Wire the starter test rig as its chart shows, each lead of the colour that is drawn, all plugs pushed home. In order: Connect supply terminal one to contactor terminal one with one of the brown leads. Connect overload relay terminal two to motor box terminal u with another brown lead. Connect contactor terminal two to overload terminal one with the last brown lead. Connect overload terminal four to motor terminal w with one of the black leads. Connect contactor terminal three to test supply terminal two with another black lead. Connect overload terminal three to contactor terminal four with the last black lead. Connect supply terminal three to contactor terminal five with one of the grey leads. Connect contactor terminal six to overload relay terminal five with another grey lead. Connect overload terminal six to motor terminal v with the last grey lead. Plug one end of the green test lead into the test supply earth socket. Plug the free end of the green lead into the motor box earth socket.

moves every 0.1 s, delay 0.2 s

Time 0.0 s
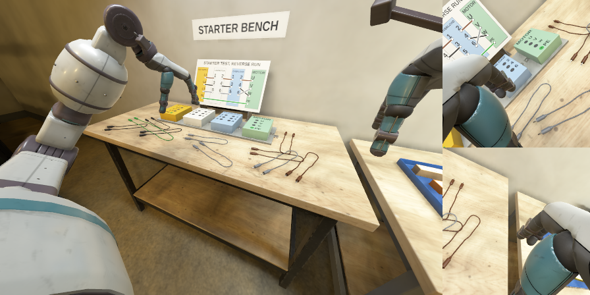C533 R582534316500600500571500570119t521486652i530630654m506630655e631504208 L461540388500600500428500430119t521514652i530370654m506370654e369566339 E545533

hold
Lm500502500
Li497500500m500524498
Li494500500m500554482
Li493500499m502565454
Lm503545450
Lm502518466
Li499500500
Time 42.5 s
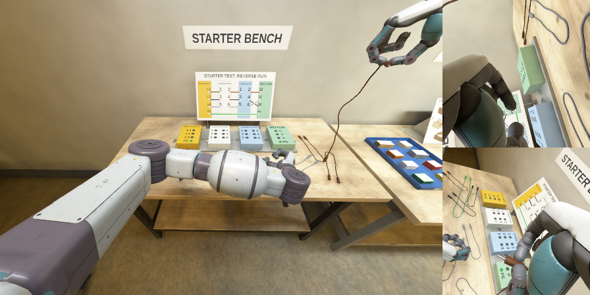C543 R617528366497600496419500559000t524545632i528570635m509556578e659539269 L554623369456542579414504450010t524464633i526420635m508446593e443586329 E500543

hold
hold
hold
hold
hold
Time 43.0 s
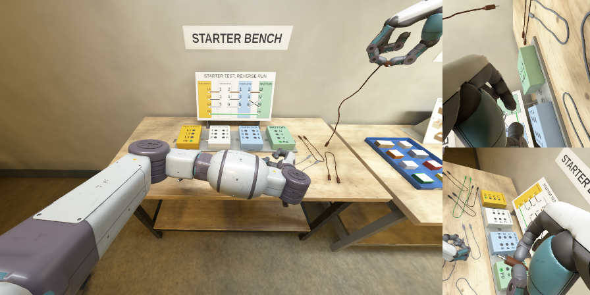C543 R617528366497600496419500559000t524545632i528570635m509556578e659539269 L554623369456542579414504450010t524464633i526420635m508446593e443586329 E500543

hold
hold
hold
hold
hold
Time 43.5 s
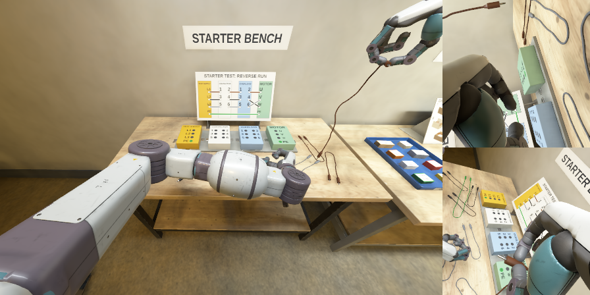C543 R617528366497600496419500559000t524545632i528570635m509556578e659539269 L554623369456542579414504450010t524464633i526420635m508446593e443586329 E500543

hold
hold
hold
hold
hold
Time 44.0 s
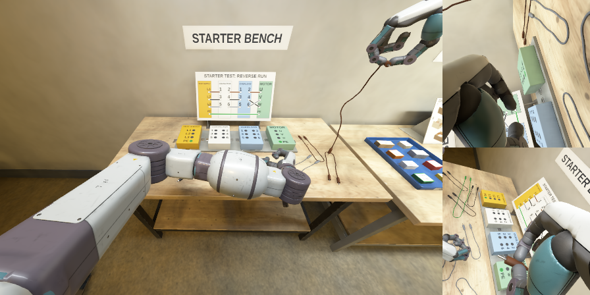C543 R617528366497600496419500559000t524545632i528570635m509556578e659539269 L554623369456542579414504450010t524464633i526420635m508446593e443586329 E500543

hold
hold
hold
hold
hold
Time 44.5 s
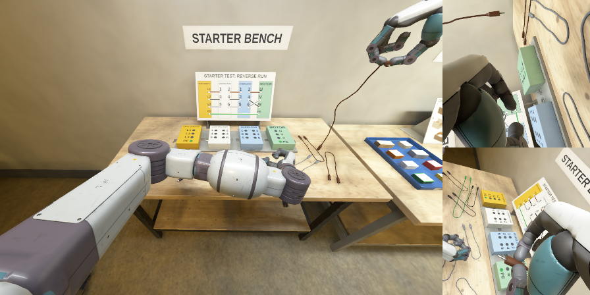C543 R617528366497600496419500559000t524545632i528570635m509556578e659539269 L554623369456542579414504450010t524464633i526420635m508446593e443586329 E500543

hold
hold
hold
hold
hold
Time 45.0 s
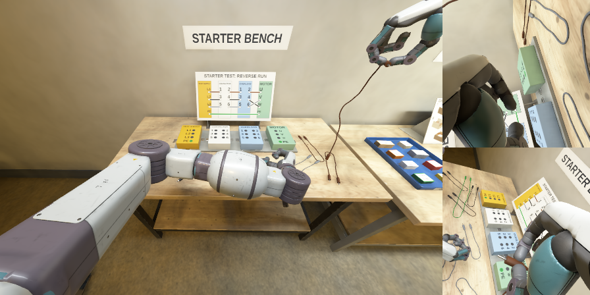C543 R617528366497600496419500559000t524545632i528570635m509556578e659539269 L554623369456542579414504450010t524464633i526420635m508446593e443586329 E500543

R484506501
R467514501
R453520502
R450520503
R454518503e495505510
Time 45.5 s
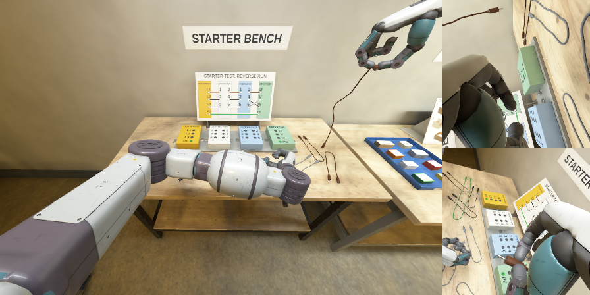C543 R609532367497600496419500559000t524545632i528570635m509556578e658541270 L554623369456542579414504450010t524464633i526420635m508446593e443586329 E500543

R461516502499500501500e496504507
R465513501
R466513501 L503499499
R467515501 L514498497
R469515502 L528494496
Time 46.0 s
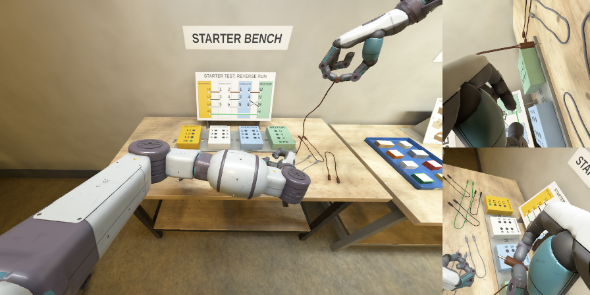C543 R587540368497600495419501559000t524545632i528570635m509556578e656544274 L554623369456542579414505450010t524464633i526420635m508446593e443585329 E500543

R478515501 L541493494e542500499
R488513501 L547496492e547510493
R496511500 L547501491500500500500e544526483
R498509500 L542507492e539537476
R497509500 L534513494e533529479
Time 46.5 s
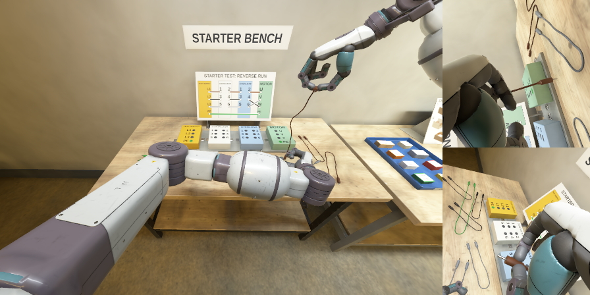C543 R576546369497600494419501559000t524545632i528570635m509556578e654547278 L568620367456542579414504450011t524464633i526420635m508446593e458587327 E500543

R497511500 L527518495501500500500e527518484
R499511500 L523519496e522517484
R500512500 L520519497e518522482
L513513497e510518486
R500503500
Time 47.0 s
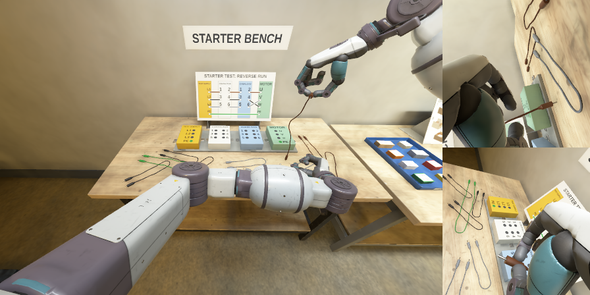C543 R575552369497600495419500559000t524545632i528570635m509556578e655549276 L587628363455542579414504449011t524464633i526420635m508446593e475600318 E500543

hold
hold
hold
hold
hold
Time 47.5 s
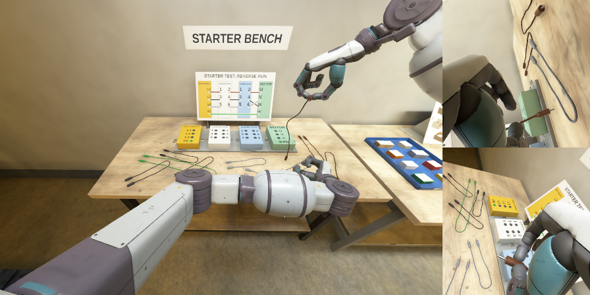C543 R575554369497600495419500559000t524545632i528570635m509556578e655550276 L589630363456542579414504449011t524464633i526420635m508446593e477604314 E500543

R505500505 L501508510
R509500510 L502516520
R511500513 L503522527
R511500513 L504522529
R508500509 L503522529e502499500
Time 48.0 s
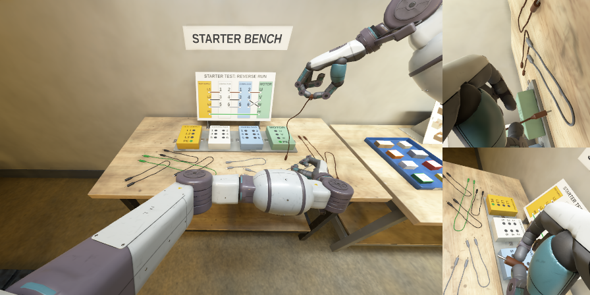C543 R577554371496600495419500559000t524545632i528570635m509556578e655550277 L589633367455542579414504449011t524464633i526420635m508446593e478605314 E500543

Re500497500 L500520527e501498501
L496517524
L493513520
L494509512
hold
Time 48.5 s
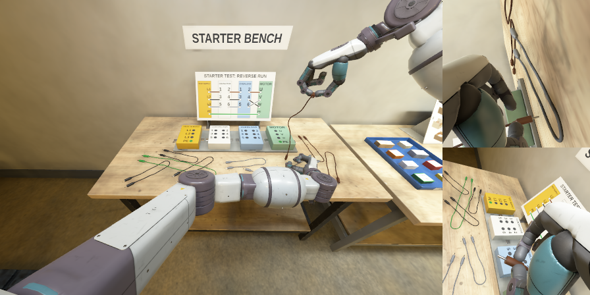C543 R580554374496600495419500559000t524545632i528570635m509556578e654549278 L590643380455542579414504449011t524464633i526420635m508446593e479605313 E500543

L499500501500501500500
hold
hold
L500500510
L499501519t500498500i500502500
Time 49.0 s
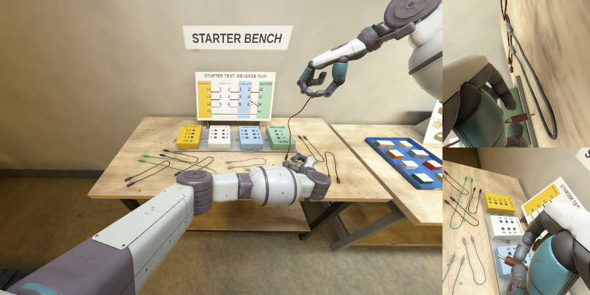C543 R580554374496600495419500559000t524545632i528570635m509556578e654549278 L588645384456542579414504450011t524464633i526420635m508446593e478605313 E500543

L496501522t500499500i500501500
L495501516t500496499i500503499m500500499
L496500509t500499500i500501500m501500500
Lt500501500m500500501
Lt500498499i500503499m500500499
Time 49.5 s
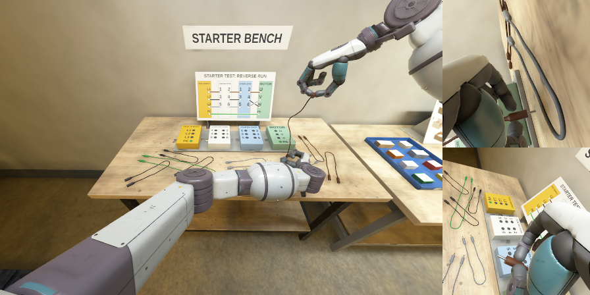C543 R580554374496600495419500559000t524545632i528570635m509556578e654549277 L587646391456542579414504449007t524461633i526422635m508446592e478604314 E500543

Lt499500500i500501500m499500500
R500500500 Lt500496500i501504500
Lt500496501i500504501m500500501
Li500504500
Lt500497500i500505500
Lt500500499i500501499
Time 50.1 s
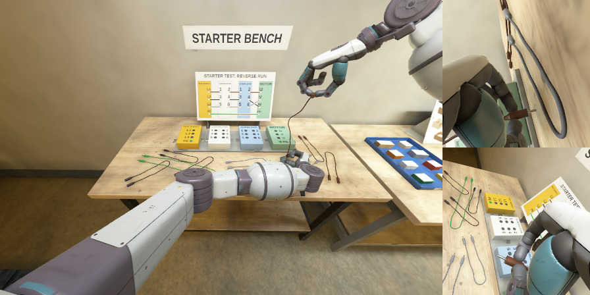C543 R580554374496600495419500559000t524545632i528570635m509556578e654549277 L587646392456542579414504450002t524459633i527426635m508446593e477604314 E500543

Lt501497498i501504498m500500497
Lt501493496i501507496m500501496
Lt501492496i502508496m500500496
Lt501491496i502508496m500500496
Lt501491497m500500496
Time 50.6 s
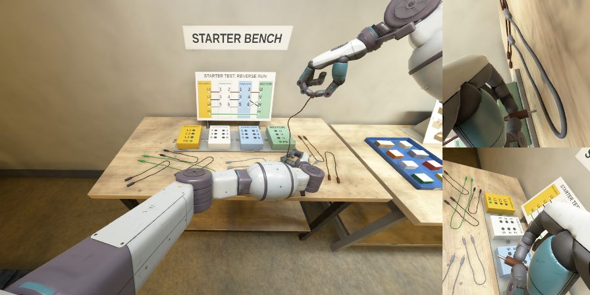C543 R580554374496600495419500559000t524545632i528570635m509556578e654549278 L587646392456542579414505450000t524457632i527429635m508446590e477604314 E500543

Lm500500496
Lm500500496
hold
Lm500500496
L500499500
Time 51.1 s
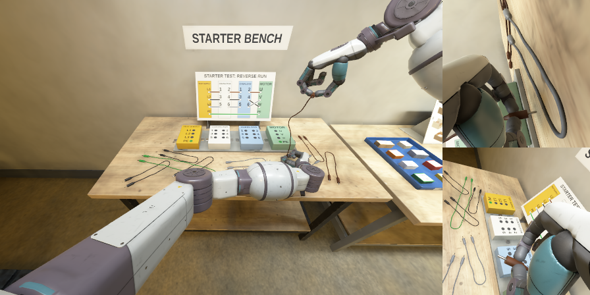C543 R580554374496600495419500559000t524545632i528570635m509556578e654549278 L587646392456542579414505450000t524456632i528429635m508446585e477604314 E500543

hold
Lm500499498
hold
hold
R490505511504498499500t504511495i501490495 L499492500t502490496i501510495m500499500e497494505
R479510522508496498500 L497482501i501511495
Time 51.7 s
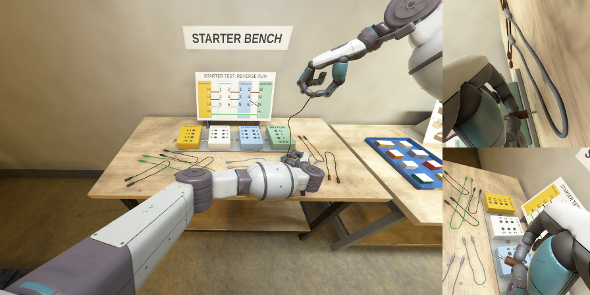C543 R580554374496600495419500559000t524545632i528570635m509556578e654549278 L587645392456542579414505450000t524456632i528429635m508445579e477604314 E500543

R469516532511495497500t504512495i502489495 L489469504t502489495
R466517535512494496500i502489494 L480462508
R464518536513494496500 L473455510i502511494e471482517
R465518536514494496500 L469453510e467480518
R466519535515494496500 L462458512e461482516
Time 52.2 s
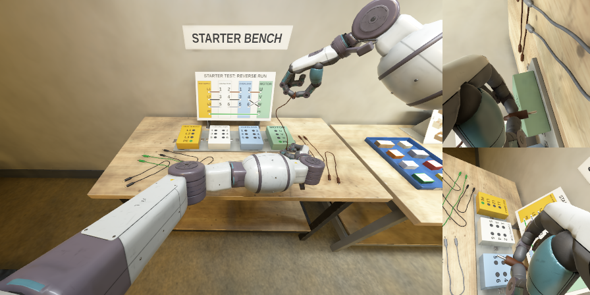C543 R568560388501600509415496552000t525545633i528570635m509556578e648552286 L581632393456542579414505450000t524455632i527429635m508444579e472599318 E500543

R466520533514494496500 L455468514501499500500e456487512
R467520530513495496500 L449479517e451490509
R470520526512496497500 L445490518e449494505
R473521522511496497500 L443497519e447497501
R475520518511496497500 L443498519e448496498
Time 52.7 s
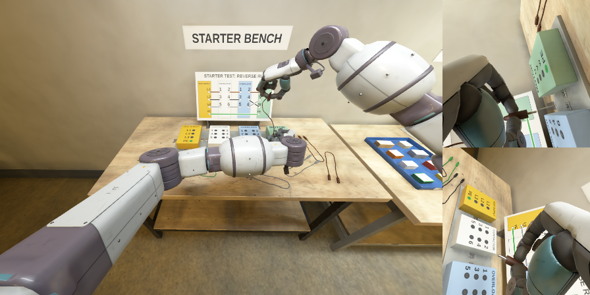C543 R553568405505595530410492543000t525545633i528570635m509556578e638558297 L563616399457542580414506450000t524455632i527429635m508444579e452592326 E500543

R476520515510496497500 L444499518e449495496
R477521513509496498500 L443501518501500500500e449495494
R477522513509496498500 L443501518e450495493
R477523513509496498500 L443500518e452494491
R476523513509496498500 L443500518e454493490
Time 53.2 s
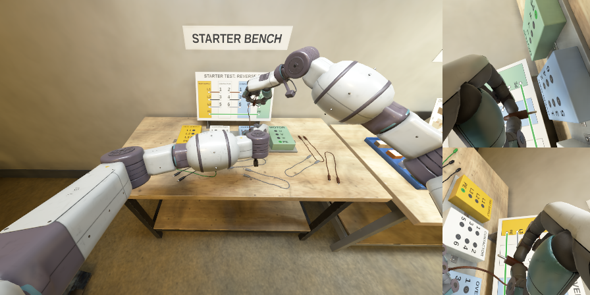C543 R539579416508588547407490534000t525545633i528570635m509556578e631565303 L531615410457541580414506450000t524455632i527429635m508444579e425590325 E500543

R477521513509496497500 L444499518501499500500e455492488
R477523512509496497500 L443500518e457492486
R477524512509497498500 L444500518e458491485
R477522513509497498500 L443500518e459490484
R477524512509496497500 L443501518e461490483
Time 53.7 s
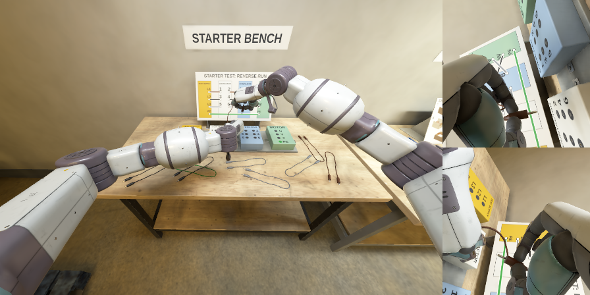C543 R528591423508579560404490526000t525545633i528570635m509556578e625572306 L503614419456540580414507449000t524455632i527429635m508444579e401586320 E500543

R477523513509496497500 L443500518e463490482
R477522512509496498500 L443499518e466489482
R477523512509496498500 L443501517e468490482
R477523512509496498500 L445501519501500500500e471490483
R477523513509497497500 L454505522
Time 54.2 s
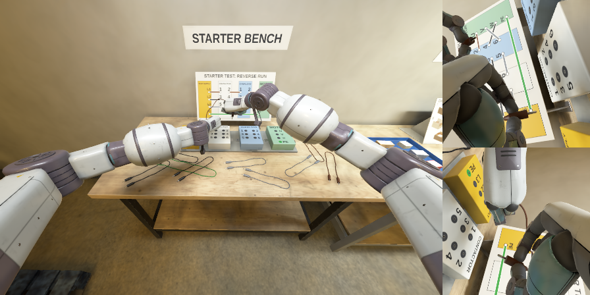C543 R516602430507569572402491518000t525545633i528570635m509556578e617579309 L474615428456540580414507449000t524455632i527429635m508444579e382581311 E500543

R478523513509497497500 L465511525
R478522513509496498500 L480515527
R481520512508497498500 L491517525
R488513507505498499500 L499511516
R496505502
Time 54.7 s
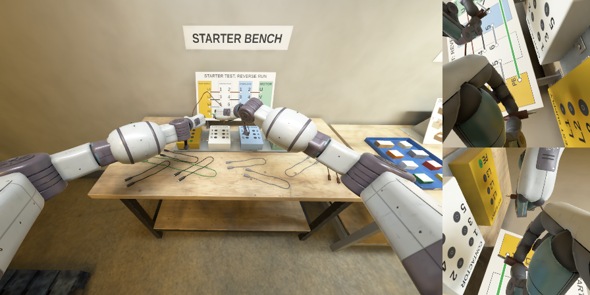C543 R504613437505557582401493510000t525545633i528570635m509556578e608587312 L456619440456540580414507449000t524455632i527429635m508444579e375579306 E500543

hold
hold
hold
Lt503489496i502512494
hold
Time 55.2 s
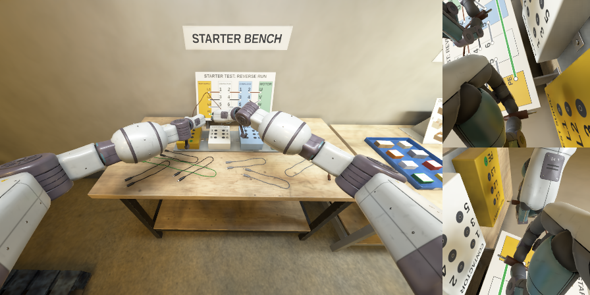C543 R502615438504555584401493509000t525545633i528570635m509556578e605589313 L455621443456540580414507449000t524455632i527429635m508444579e377580308 E500543

hold
R500499500
Rt502511495i501488494
hold
hold
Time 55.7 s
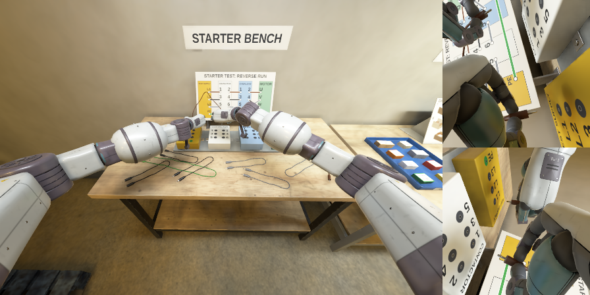C543 R502615438504555583401493509000t525545633i528570635m509556578e605589312 L455621443456540580414507449000t524456633i527430635m508444579e377580308 E500543

hold
L499507501501499500500
L497513503502499499500
L497518504502499498500
L496515504503499498500e504513497
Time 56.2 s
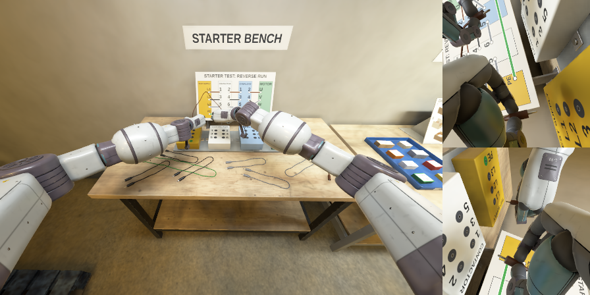C543 R502615438504555583401493509000t524545633i527570635m509556578e605589312 L455621443455539580414508449000t524456633i527430635m508444579e377581308 E500543

L498513502502499499500
L499510500
L500509499
L500509498
L501507499
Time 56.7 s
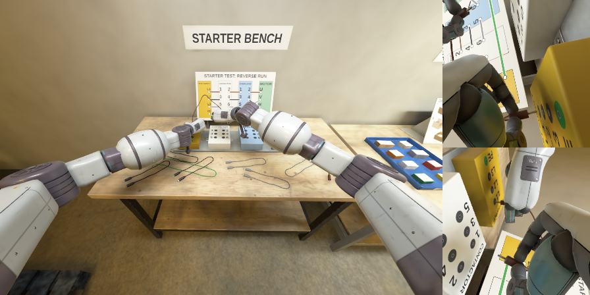C543 R502615438504555583401493509000t524545633i527570635m509556578e605589312 L454628444455538581415511448000t524456633i527430635m508444579e379587306 E500543

hold
L500503500
hold
hold
L500504500
L500505500
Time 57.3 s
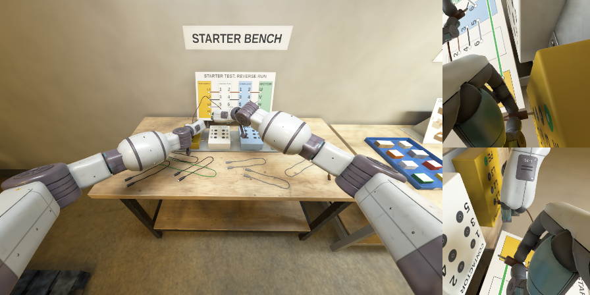C543 R502615438504555583401493509000t524545633i527570635m509556578e605589312 L454630444455538581415511448000t524456633i527430635m508444579e379588306 E500543

hold
hold
hold
hold
hold
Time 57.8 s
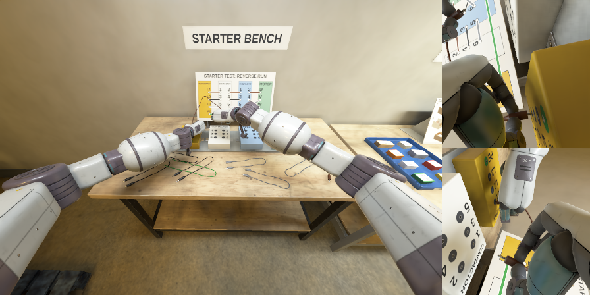C543 R502615438504555583401493509000t524545633i527570635m509556578e605589312 L454631444455538581415511448000t524456633i527430635m508444579e379589306 E500543

L500504499
L500506499500500499500t505483492i504517489
L500509499t505478488i505521485
L499511500500499499500
L499513500501499499500t506478488i505522486
L499515499
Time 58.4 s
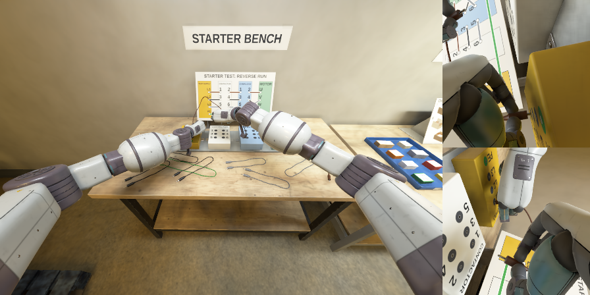C543 R502615439504555584401493509000t524545633i527570635m509556578e605589313 L454632444455538581416512448000t523455632i527430635m508444579e380590306 E500543

L499517499t505478488
L499517500500500500500
hold
hold
hold
